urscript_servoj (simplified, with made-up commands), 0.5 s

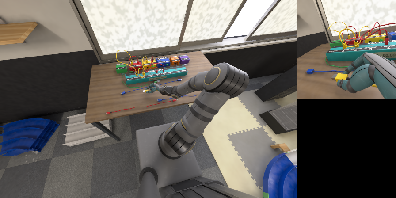R joints 59 30 38 135 95 43 -91, 434 59 45, 4 85 -53, 100 -5 0, 4, tips 13 28 104, 13 51 105, 5 37 56. Torso joints 467. Base. Camera 7 144 625, 52 -11 -85, -21 -98 0
servoj([1.0277, 0.5301, 0.6593, 2.3620, 1.6557, 0.7537, -1.5908])
rq_move(243)
set_thumb([0.013, 0.028, 0.104])
set_index([0.013, 0.051, 0.105])
set_middle([0.005, 0.037, 0.056])
set_torso([0.467])
set_base([0.000, 0.000, 0.0000])

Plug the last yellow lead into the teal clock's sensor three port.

servoj([1.0386, 0.4739, 0.6745, 2.3710, 1.6381, 0.7713, -1.5311])
rq_move(255)
set_thumb([0.013, 0.035, 0.103])
set_index([0.014, 0.043, 0.103])
set_middle([0.005, 0.038, 0.053])
set_base([0.000, 0.000, -0.0001])
